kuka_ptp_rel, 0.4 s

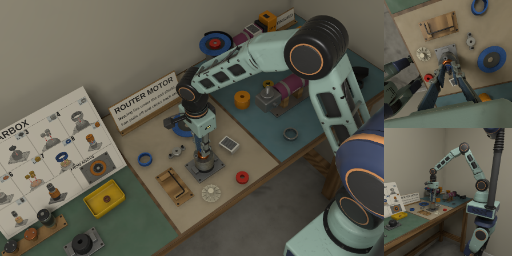R joints -2 28 18 107 -12 47 -62, 478 131 109, 0 -1 -100, 100 -3 0, 20. Torso joints 429. Base. Camera -111 485 1118, 53 -30 -80, -59 -80 -10

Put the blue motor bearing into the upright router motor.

PTP_REL {A1 0.10, A2 -0.07, A3 0.12, A4 0.20, A5 -0.12, A6 -0.23, A7 -0.38}
GRIP(33.4)
